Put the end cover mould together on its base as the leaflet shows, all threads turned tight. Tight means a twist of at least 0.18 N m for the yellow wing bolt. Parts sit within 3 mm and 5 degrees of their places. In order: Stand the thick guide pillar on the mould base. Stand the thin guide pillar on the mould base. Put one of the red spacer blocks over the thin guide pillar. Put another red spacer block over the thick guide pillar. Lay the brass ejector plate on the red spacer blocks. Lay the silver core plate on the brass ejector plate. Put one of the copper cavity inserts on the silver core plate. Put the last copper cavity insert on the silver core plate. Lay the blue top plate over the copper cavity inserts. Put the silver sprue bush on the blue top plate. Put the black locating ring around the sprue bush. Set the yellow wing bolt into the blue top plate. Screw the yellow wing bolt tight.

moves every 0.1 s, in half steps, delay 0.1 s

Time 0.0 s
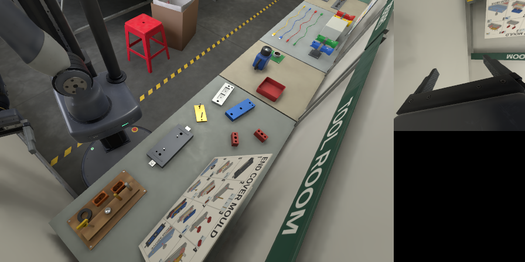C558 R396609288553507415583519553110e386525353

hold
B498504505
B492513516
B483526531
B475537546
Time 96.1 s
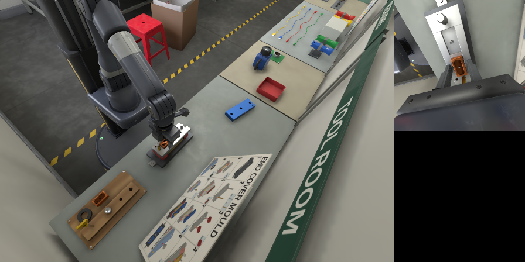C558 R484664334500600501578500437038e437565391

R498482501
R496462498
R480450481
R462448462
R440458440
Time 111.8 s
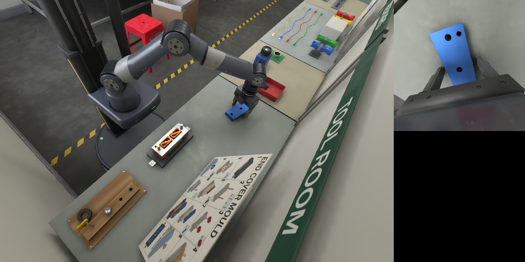C558 R572680393500600500561500421076e491596403

R497498499500500500460
R498498501500500500460
R498498501500500500490
R498498501500500500490
R498498501500500500490
hold
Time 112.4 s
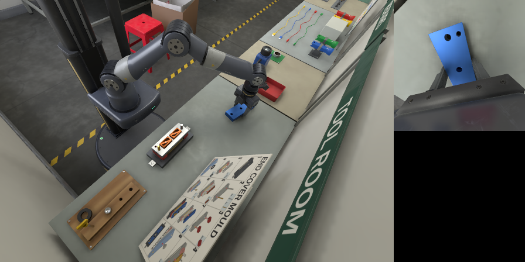C558 R572680393500600500561500421058e492596403

R497498499
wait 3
R497476499
R495452499500504500500
R486424492499512498500
R474408483499524498500
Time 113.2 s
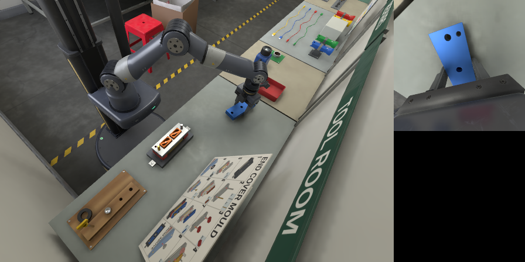C558 R571675393499600500560500420058e490595403

R455414470500542500500
R441436462500556500500
R436462461500562500500
R435478459500562500500
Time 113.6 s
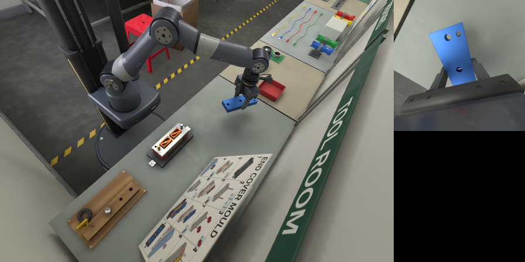C558 R563659387500600500534500406058e481585401

R435488459500562500500
R435488459500562500500
R434488457500562500500
R435488459500562500500
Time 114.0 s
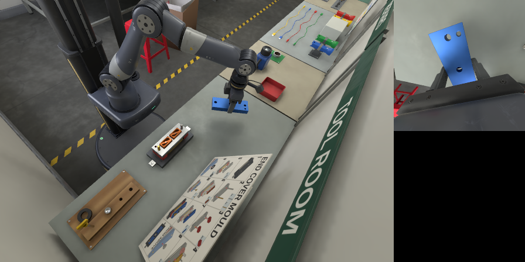C558 R549657379500600500487500401058e470577399

R438488460500562500500
R436488461500562500500
R435490459500562500500
R435490459500562500500
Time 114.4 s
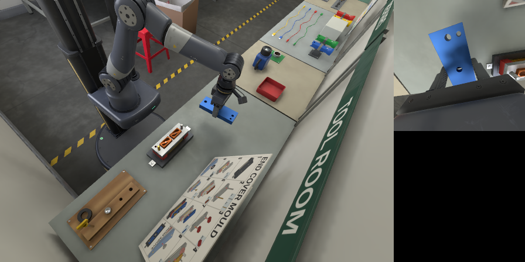C558 R534655369500600500438500422058e457570397

R434488457500562500500
R435488459500562500500
R435490459500562500500
R435490459500564500500
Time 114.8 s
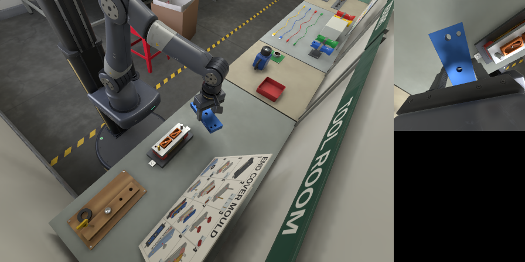C558 R520653360500600500409500459058e448567397

R438488460500562500500
R435488459500562500500
R435490459501562502500
R438490460501562502500
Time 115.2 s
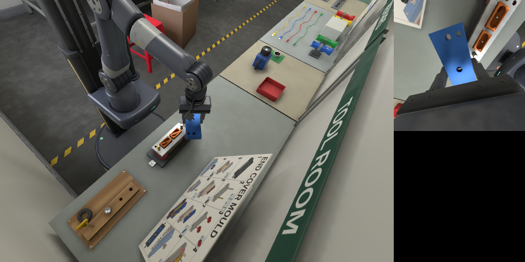C558 R508652352501600500400501500058e442565397

R440490461500560500500
R441492462498556501500
R450494469498548501500
R458498476500540500500
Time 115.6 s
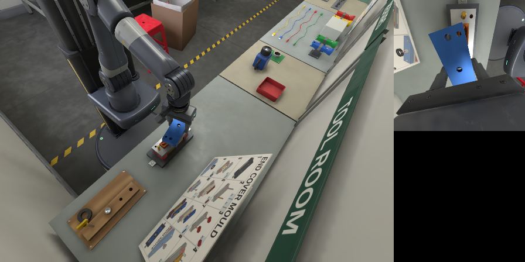C558 R493651342500600501412500548058e435564397

R472506484500526500500
R485510490500514500500
R494508497
hold
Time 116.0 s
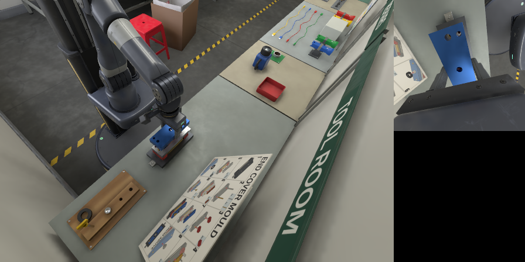C558 R488652339500600501422500562058e434564397

hold
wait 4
R500498500
hold
hold
